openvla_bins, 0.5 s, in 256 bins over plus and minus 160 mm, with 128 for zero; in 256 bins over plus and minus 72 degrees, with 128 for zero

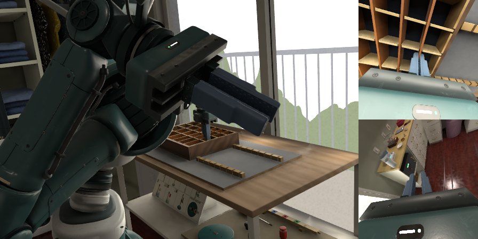R 75 -5 320, 80 49 -36, -59 49 -64, 15. L 118 78 1452, 11 97 23, 52 14 -84, 2. Base. Camera 479, -11 -97 -23

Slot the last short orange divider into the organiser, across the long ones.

128 128 128 128 128 128 36 127 123 127 128 128 128 38 128 128 128
